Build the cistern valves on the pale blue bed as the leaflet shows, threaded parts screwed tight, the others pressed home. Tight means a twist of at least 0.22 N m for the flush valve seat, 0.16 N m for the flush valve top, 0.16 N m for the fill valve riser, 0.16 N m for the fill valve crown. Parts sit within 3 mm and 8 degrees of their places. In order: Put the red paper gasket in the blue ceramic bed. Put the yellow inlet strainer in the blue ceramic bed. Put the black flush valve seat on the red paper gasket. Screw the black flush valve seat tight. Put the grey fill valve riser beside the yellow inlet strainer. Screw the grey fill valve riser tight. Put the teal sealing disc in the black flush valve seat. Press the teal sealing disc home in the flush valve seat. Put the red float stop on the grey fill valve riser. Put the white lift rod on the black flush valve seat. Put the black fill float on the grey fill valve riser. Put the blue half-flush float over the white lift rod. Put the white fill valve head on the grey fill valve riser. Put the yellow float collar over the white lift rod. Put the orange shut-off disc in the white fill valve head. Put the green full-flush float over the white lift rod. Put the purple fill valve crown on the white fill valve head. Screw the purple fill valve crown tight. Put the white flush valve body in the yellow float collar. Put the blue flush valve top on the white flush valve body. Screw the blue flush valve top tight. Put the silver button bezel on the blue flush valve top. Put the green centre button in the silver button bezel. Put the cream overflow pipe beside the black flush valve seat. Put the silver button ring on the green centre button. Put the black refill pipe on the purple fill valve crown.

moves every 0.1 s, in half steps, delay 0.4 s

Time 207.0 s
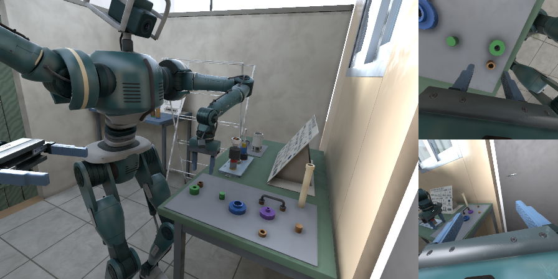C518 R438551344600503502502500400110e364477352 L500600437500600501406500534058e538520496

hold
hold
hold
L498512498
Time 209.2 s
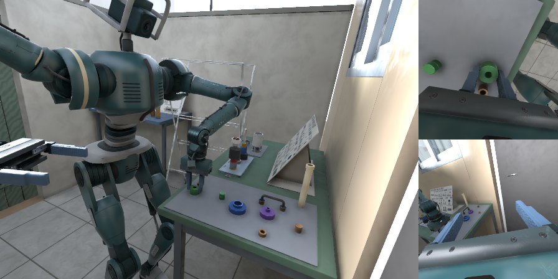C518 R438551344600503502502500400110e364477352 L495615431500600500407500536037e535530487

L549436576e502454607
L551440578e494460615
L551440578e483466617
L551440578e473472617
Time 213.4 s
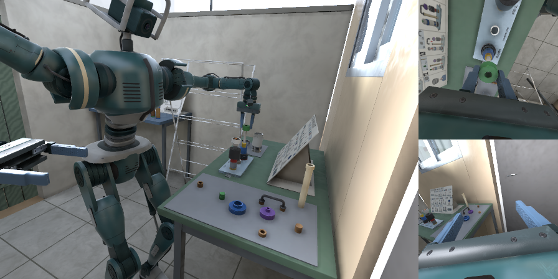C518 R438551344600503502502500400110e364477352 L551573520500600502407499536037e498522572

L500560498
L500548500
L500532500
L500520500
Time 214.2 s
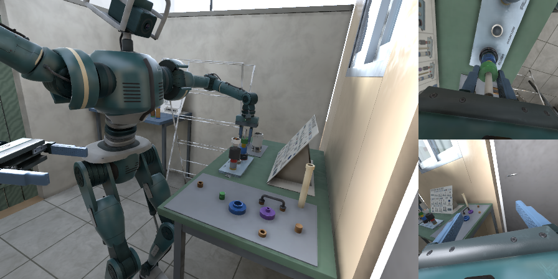C518 R438551344600503502502500400110e364477352 L551591520500600502407499536037e499522571

L500502502
L500498500
hold
hold
hold
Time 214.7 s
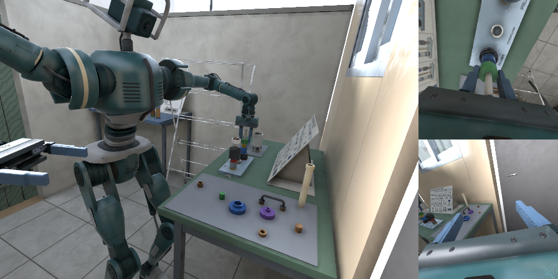C518 R438551344600503502502500400110e363477352 L551591520500600502407499536041e499522571

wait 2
L500474500
L500444500
L500414500
L499404494
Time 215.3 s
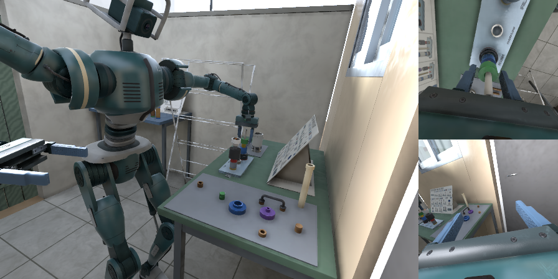C518 R438551344600503502502500400110e364477352 L551591520500600502407499536050e499522571

L502422460502498500500
L505452419502496502520
L506484395500496502500
L507504389500496500500
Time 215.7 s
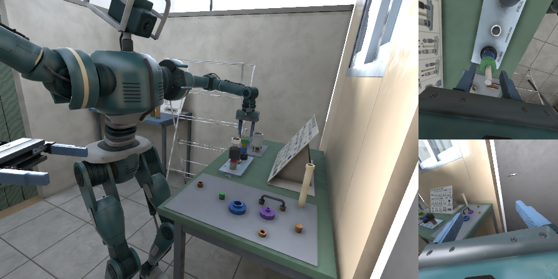C518 R438551344600503502502500400110e364477352 L551581520500600502407499536050e498522572

L507512389498496500500e572464431
L505516389498496502500e569460425
L507520391498494500500e564470419
L506530393500494500500e559480416
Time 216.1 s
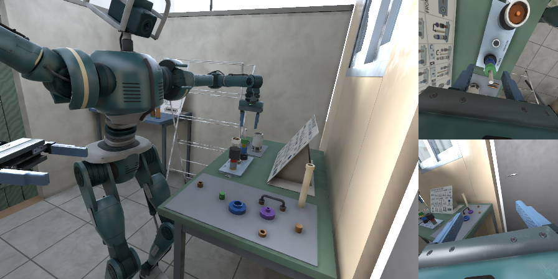C518 R438551344600503502502500400110e363477352 L552569506499600502406499534063e508518566

L506536393498496500500
L508540395498496500500
L508542395498496502500
L508542395498496502500
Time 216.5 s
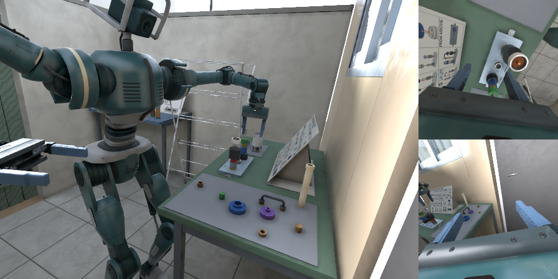C518 R438551344600503502502500400110e364477352 L554573483500600502405499531070e523511550

L505542397498496500500
L505542397498494500500
L508542395
L510542396498496500500e506524393
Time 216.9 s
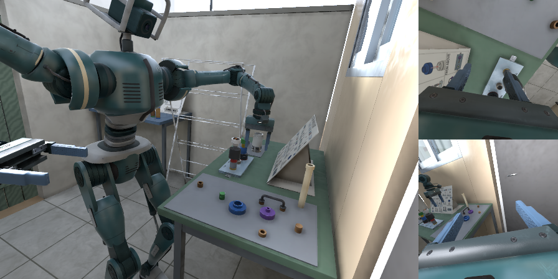C518 R438551344600503502502500400110e364477352 L555581461500600502404499528070e533509530

L510542396498496498500e498526393
L510540396498494498500e488530391
L507542397e478534389
L509540400498496500500
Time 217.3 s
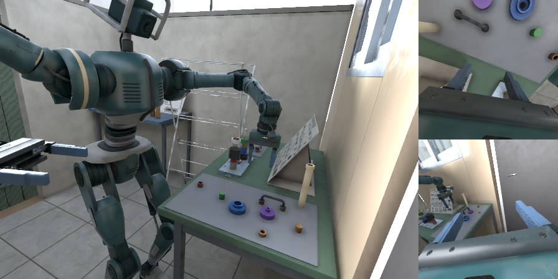C518 R438551344600503502502500400110e364477352 L557589439499600501403499524070e538514508

L508534414498496500500
L507528436
L505514466
L504506489
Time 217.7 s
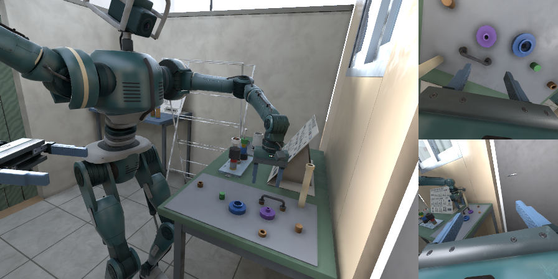C518 R438551344600503502502500400110e363477352 L558598418500600501402499521070e536520485

L504500501
hold
hold
hold
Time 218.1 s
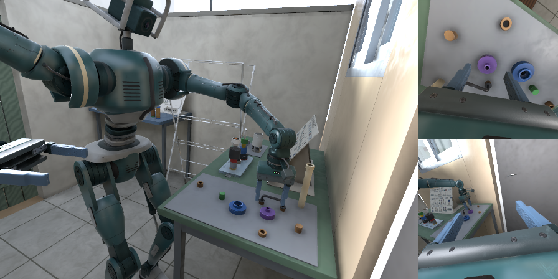C518 R438551344600503502502500400110e363477351 L559604404499600500402499519070e529527469

hold
L502500500
L502500498
hold
L500500500
hold
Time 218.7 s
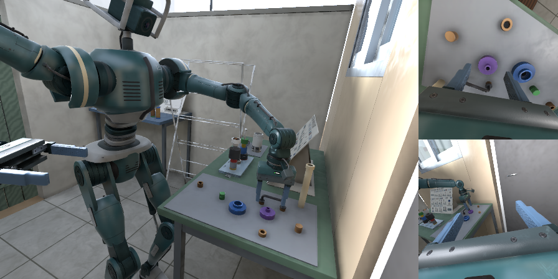C518 R438551344600503502502500400110e363477352 L559604404500600500402500519070e529527469

hold
L499514506
L499530512
L500548510
L501552504
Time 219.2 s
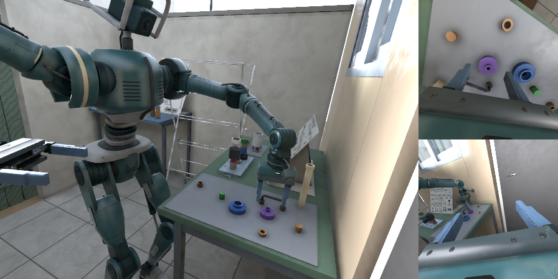C518 R438551344600503502502500400110e363477352 L560604404500600500402500519070e529527469

L498544500
L500530500500498500460
L500516500500498500460
L500508500500500500460
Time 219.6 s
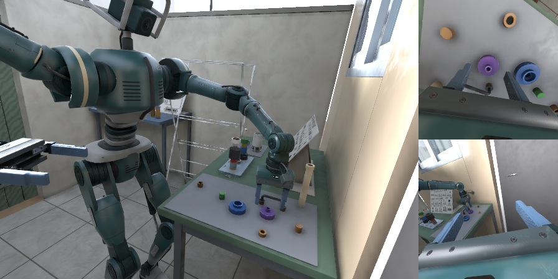C518 R438551344600503502502500400110e363477352 L560609405500600500402500519070e529530469

L500504500500500500460
L500502500500500500490
L500502500500500500490
L500502500500500500490
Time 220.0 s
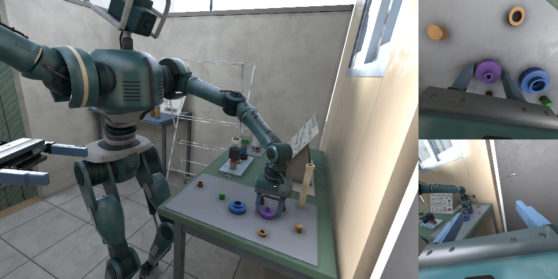C518 R438551344600503502502500400110e363477352 L559616405500600500402500519055e527535467

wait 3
R522506521500496500460 L499482504
R544512544500492500460 L496458509
R564518567500490500460 L495432525e534448552
R573520579500488500460 L487422544e539432569
R576522586500486500467 L480428567500500500500e539434588
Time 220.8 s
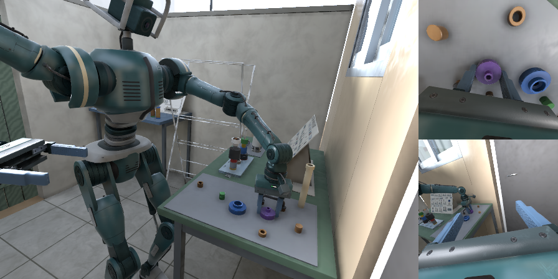C518 R438551344600503502502500400110e363477351 L559616405500600500402500519049e527535467

R576522587500486502500 L474440584e533448605
R576524587502486502500 L472450594e524458607
R575524591502486500500 L472454594
R571522591500486500500 L472452592
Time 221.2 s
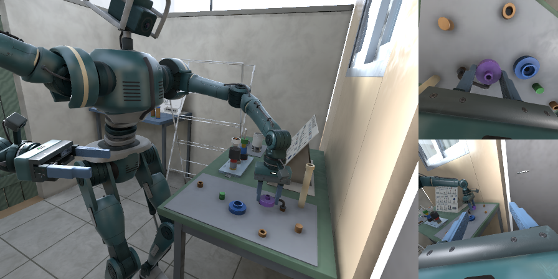C518 R450554356600503509509500400080e361486347 L558605410500600500402500519049e533525477

R569526590500486502500 L472458594502502500500
R567524590500486502500 L474456595
R565522591500486500500e546648522 L474458595
R564520595500484500500e578610506 L474456593
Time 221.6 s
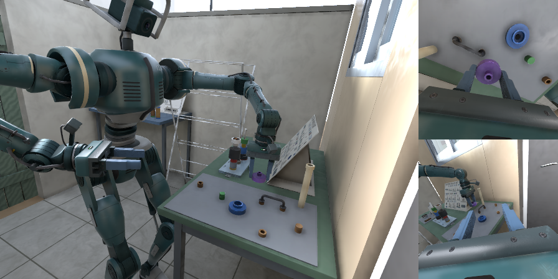C518 R466558374598503519519500402056e358510342 L552593428501600499402501519049e538515499

R563522599500484502500e603582495 L474456595
R561526601500484502500 L474456595502500500500
R559528600498486502500 L474458595
R559528600498486502500 L472466596e447500597
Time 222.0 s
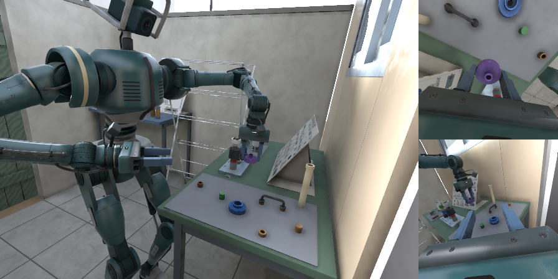C518 R480563392596503527527500404056e361545346 L546584447501600499402501519049e537510520

R559528600498486502500 L471476598
R555526599500486502500 L476490585
R552524601500486502500e599534543 L482500566
R552526603500486502500 L490504537
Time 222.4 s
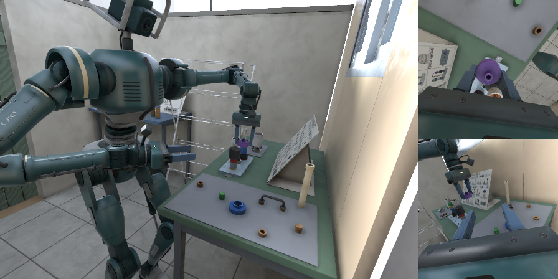C518 R493568413593502538538500407056e383561346 L541575467501600500402501519049e529509540

R550526603500486502500 L497506516
R548526602500486502500
R548524602500486500500e578522567
R545524606500486500500e570522576
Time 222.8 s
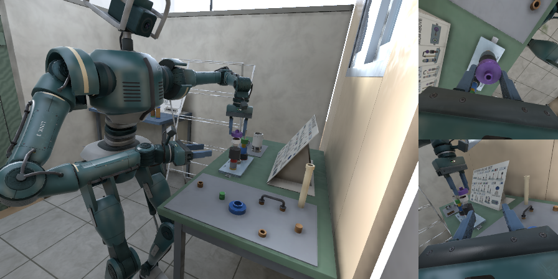C518 R505573434588503547547500412056e406570353 L535572484500600499402500519049e518512557

R542524603500488500500e563518579
R534520589500490502500e553510568
R526518571500492502500e537508557
R514514540500494502500e519504535
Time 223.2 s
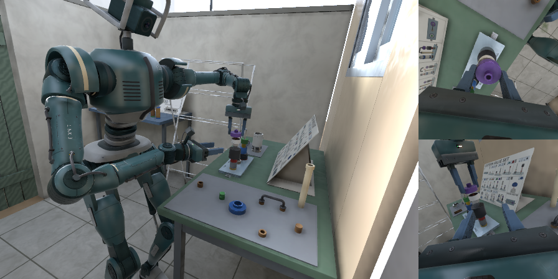C518 R516578456583503555555500417056e425575366 L535573486500600500402500519049e516513558

R505512515
hold
hold
hold
